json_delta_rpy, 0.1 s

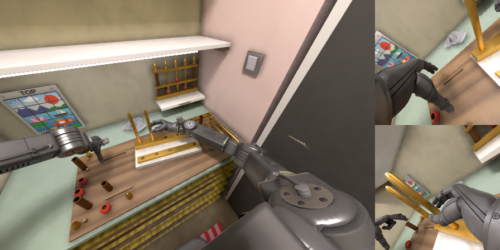R 627 -88 148, -1 100 -7, 100 0 -6, 22, tips 12 21 104, 21 56 105, 6 56 106, -9 36 48, -19 35 44. L 584 140 145, 0 0 -100, -100 0 0, 81, tips 13 11 103, 20 -89 104, 5 -90 105, -8 -34 56, -18 -33 50. Base. Camera 129 -39 592, 66 -34 -67, -46 -89 0

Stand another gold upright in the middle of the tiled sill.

{"right": {"grip": 0.32, "middle": {"middle_x": 0.0, "middle_y": 0.3, "middle_z": -1.0}, "ring": {"ring_x": 0.5, "ring_y": -1.8, "ring_z": 1.1}}}
